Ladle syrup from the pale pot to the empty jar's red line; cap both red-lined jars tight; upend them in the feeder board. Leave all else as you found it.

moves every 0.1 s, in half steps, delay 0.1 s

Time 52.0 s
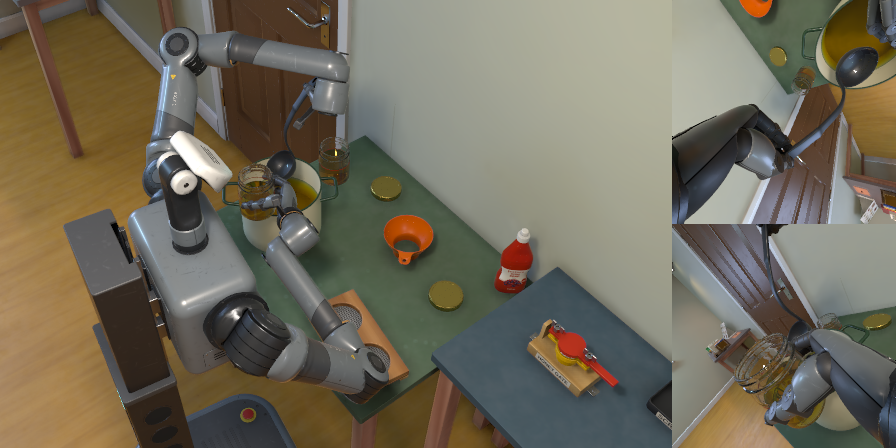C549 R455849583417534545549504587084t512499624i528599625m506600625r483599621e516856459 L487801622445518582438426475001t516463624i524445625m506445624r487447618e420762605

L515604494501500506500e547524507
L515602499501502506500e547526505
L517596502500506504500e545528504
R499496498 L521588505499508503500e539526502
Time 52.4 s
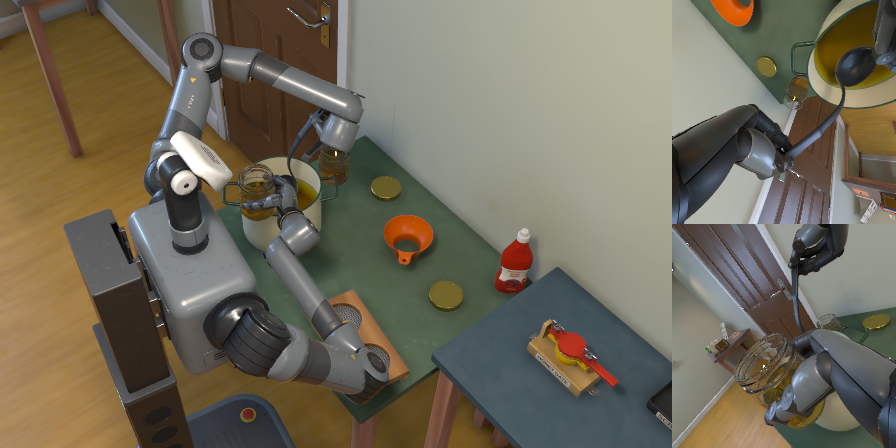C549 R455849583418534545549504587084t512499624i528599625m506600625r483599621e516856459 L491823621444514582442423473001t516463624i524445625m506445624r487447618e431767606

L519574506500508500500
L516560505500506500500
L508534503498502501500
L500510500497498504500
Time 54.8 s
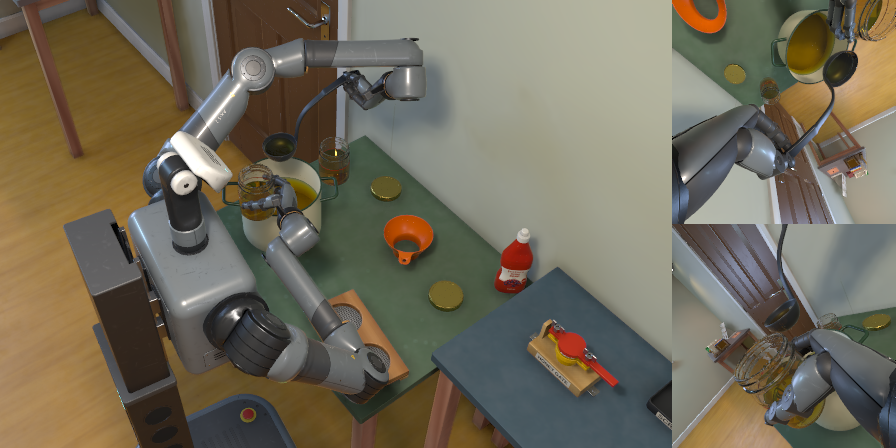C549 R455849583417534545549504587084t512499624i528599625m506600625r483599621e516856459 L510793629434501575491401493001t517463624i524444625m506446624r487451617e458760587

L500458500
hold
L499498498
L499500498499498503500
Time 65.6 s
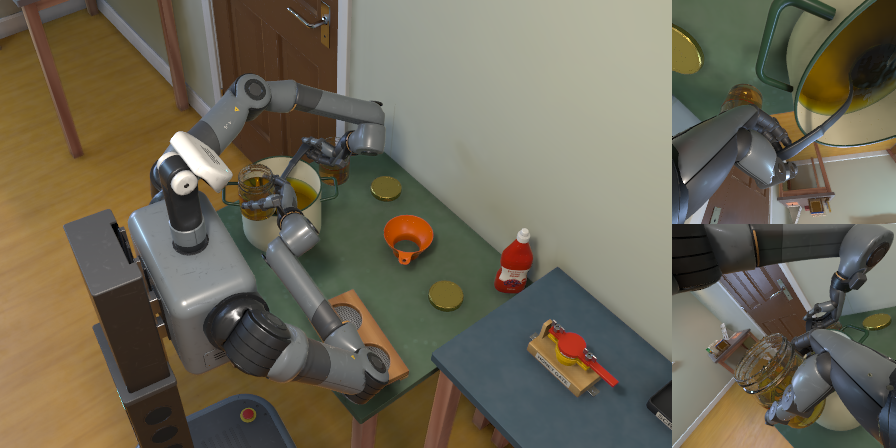C549 R455849583417533545549504587084t512499624i528599625m506600625r483599621e516856459 L485863643411506545483404478030t517476624i526430625m506429624r485427620e451794606

Lt500518500i502483500m500482500r498482500
Lt500518500i502483500m500482500r498480500
Lt500518499i501486500m500482500r499484500
Lt500515498i501489499m500486500r499490500
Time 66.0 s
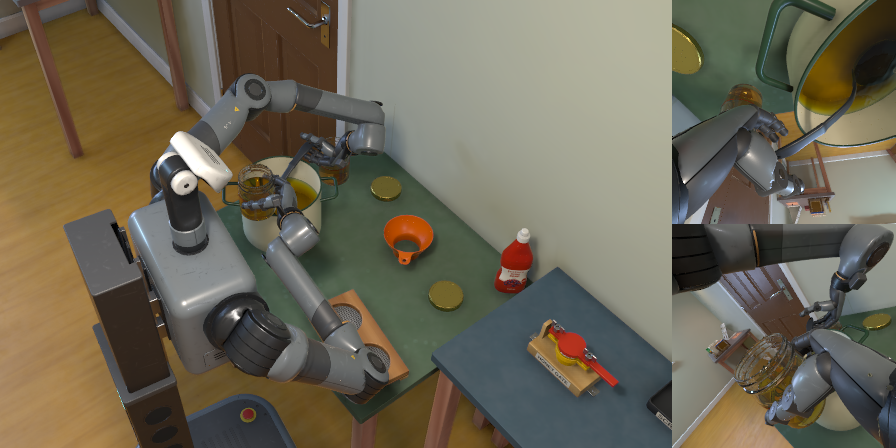C549 R455849583417533545549504587084t512499624i528599625m506600625r483599621e516856459 L485863643411506545483404478074t516498624i528408625m506407625r483403622e451794606

Li501492499
Li501495499
hold
hold
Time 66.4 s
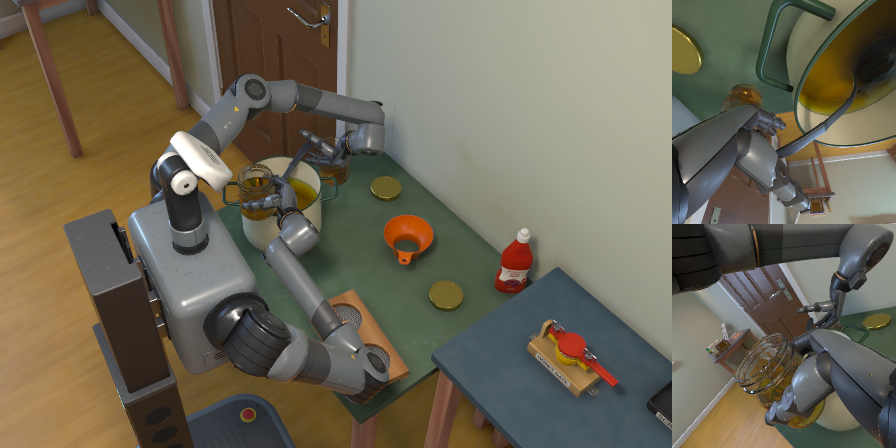C549 R455849583417533545549504587084t512499624i528599625m506600625r483599621e516856459 L485863643411506545483404478096t516513622i529395624m506393625r482394622e451794606

hold
L511498494
L527496486
L542496476499498498500
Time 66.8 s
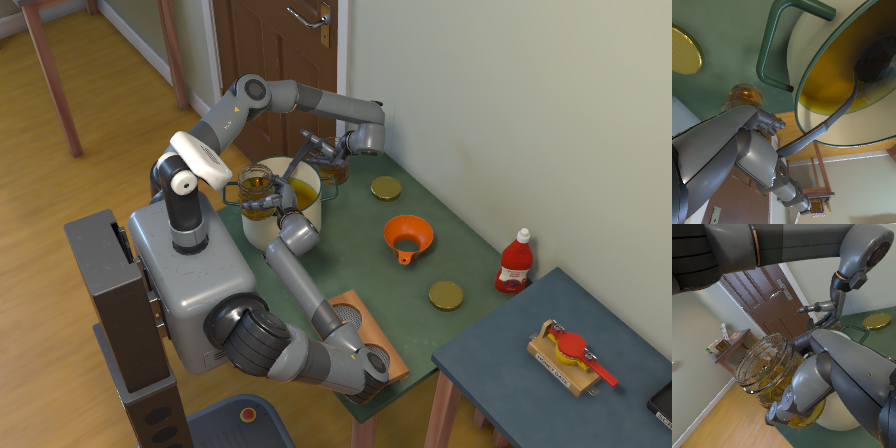C549 R455849583417533545549504587084t512499624i528599625m506600625r483599621e516856459 L485863643411506545483404478096t516513622i529394624m506393625r482393622e452794606

L549496472499496494500
L542496476495494487500
L527494486493492479500
L513494495492488472500
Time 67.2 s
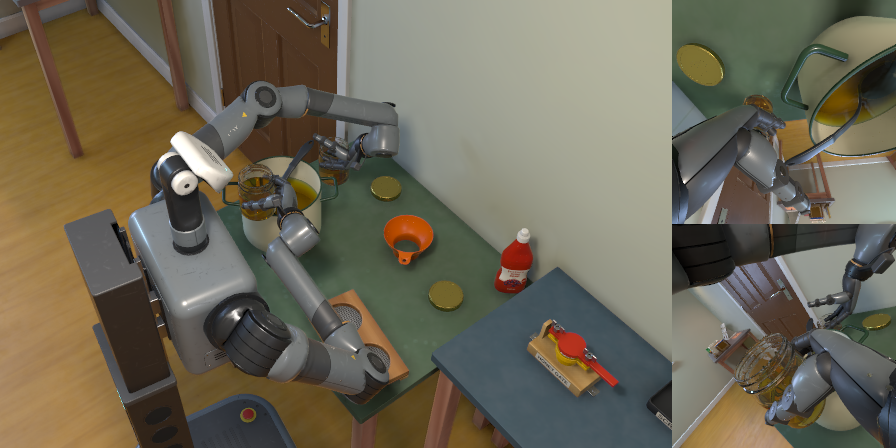C549 R455849583417533545549504587084t512499624i528599625m506600625r483599621e516856459 L495862638410511543479404479096t516513622i529394624m506393625r482393622e458796603

L508498498491486469500
L509502500490486467500
L514504502489486465500
L517506502489486465500
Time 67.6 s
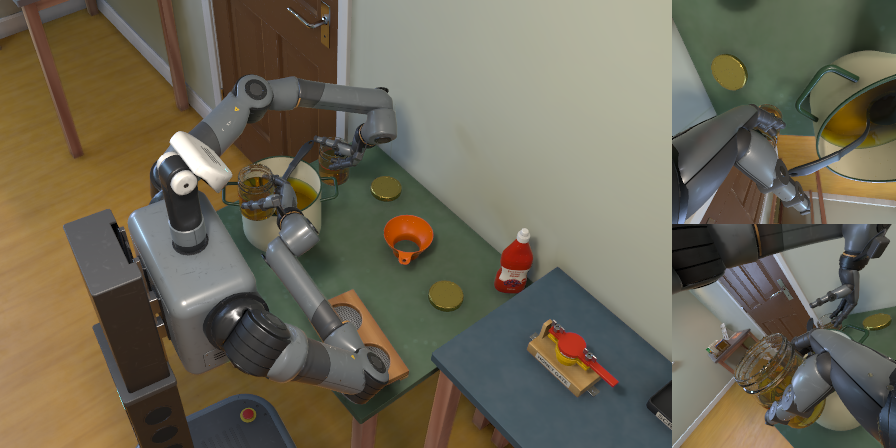C549 R455849583417533545549504587084t512499624i528599625m506600625r483599621e516856459 L498863637412533533460410482096t516513622i529394624m506393625r482393622e452794606

L519508501490484467500e472492512
L522510504490484467500e474498511
L527514504491486466500
L530520505491486466500
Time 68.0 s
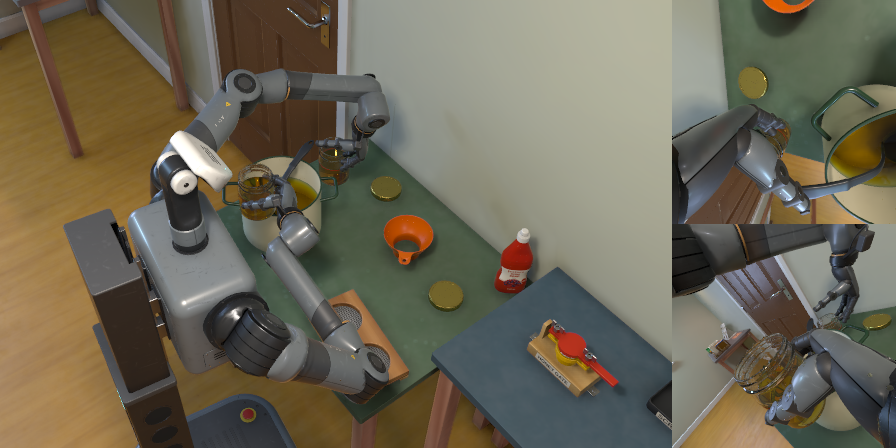C549 R455849583417533545549504587084t512499624i528599625m506600625r483599621e516856459 L502865638420557520440422483096t516513622i529394624m506393625r482393622e446793609

L531520507491484466500
L535522507490484464500
L537526506493484465500
L540532504495484464500
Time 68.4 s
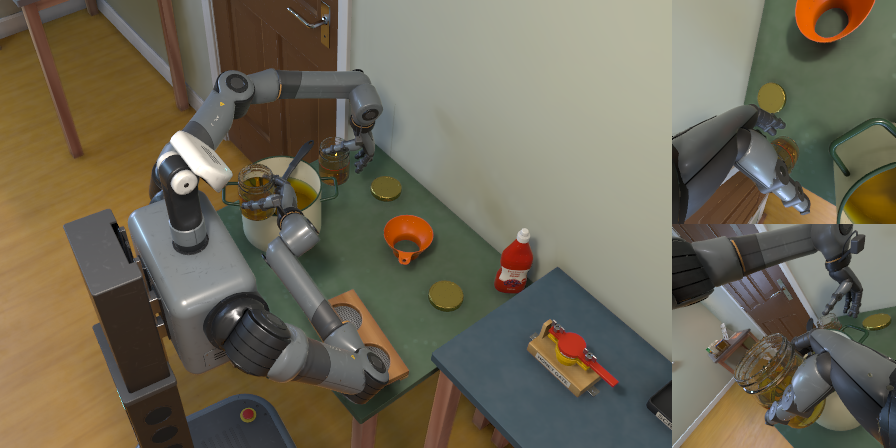C549 R455849583417533545549504587084t512499624i528599625m506600625r483599621e516856459 L510870639436576508424438480096t516513622i529394624m506393625r482393622e442796611

L543536505495484464500
Re501500502 L543536505495486469500e500506500
L539536505497488472500e514480493
L535532507500486473500e517478493
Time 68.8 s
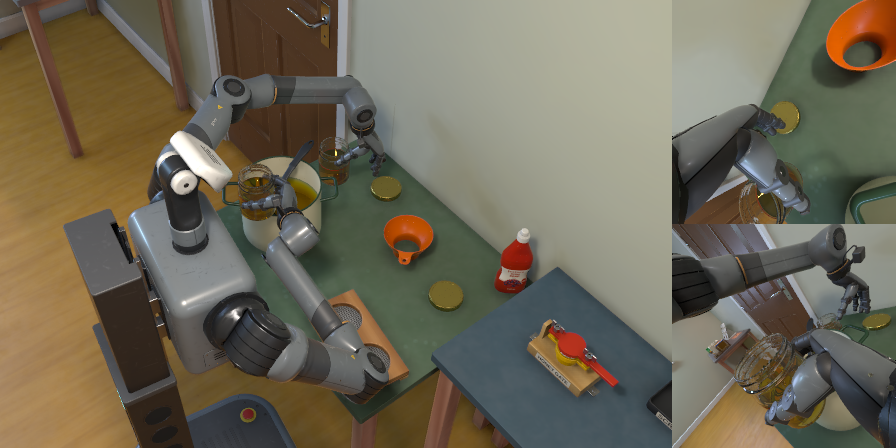C549 R455849583417533545549504587084t512499624i528599625m506600625r483599621e516856459 L520878640456590499414458473096t516513622i529394624m506393625r482393622e440800612

L538538507500484473500e522488491
L542548507500484470500e526498489
L546554510506482468500e530506489
L544560511507480467500e529516487
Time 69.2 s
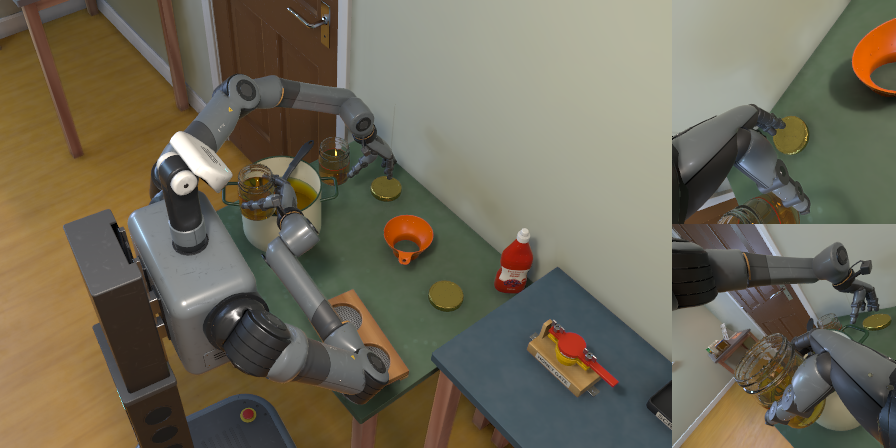C549 R455849583417533545549504587084t512499624i528599625m506600625r483599621e516856459 L530886642476597495410476463096t516513622i529394624m506393625r482393622e445797610

L540556508508482471500e528522488
L531548507509486477500e528524488
L518530504508492485500
L506512499
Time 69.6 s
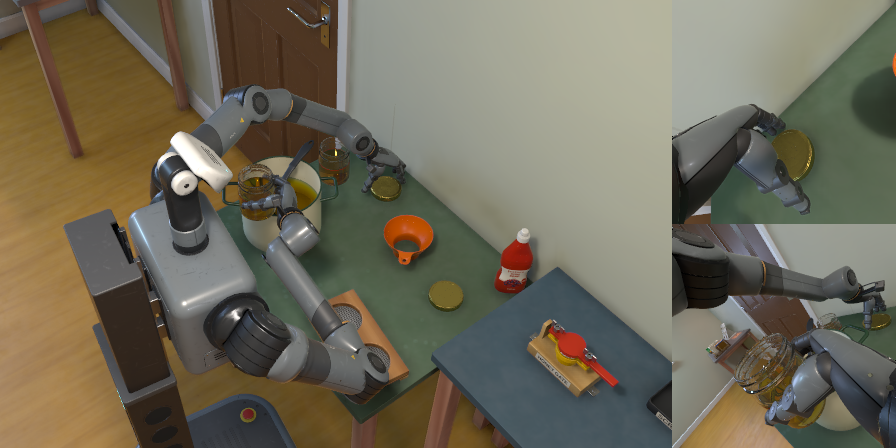C549 R455849583417533545549504587084t512499624i528599625m506600625r483599621e516856459 L539898645497600498413497451096t516513622i529394624m506393625r482393622e451802607

L501502497501500497500
hold
hold
L499500498
